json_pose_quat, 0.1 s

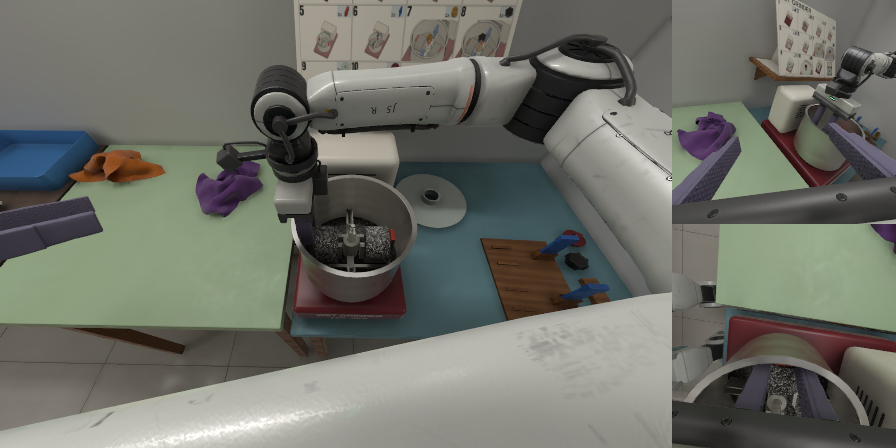R 411 -9 192, 0 -2 -100, 98 -19 1, 33. L 388 276 345, 51 -79 -34, -66 -62 42, 128. Base. Camera 141 -14 593, 56 -11 -82, -19 -98 0
{"right": {"position": [0.411, -0.009, 0.192], "rotation": [0.009, 0.772, 0.635, -0.007], "gripper": 0.033}, "left": {"position": [0.388, 0.276, 0.345], "rotation": [0.383, 0.791, -0.213, 0.427], "gripper": 0.128}, "base": [0.000, 0.000, 0.000]}

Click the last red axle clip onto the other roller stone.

{"right": {"position": [0.410, -0.009, 0.198]}}
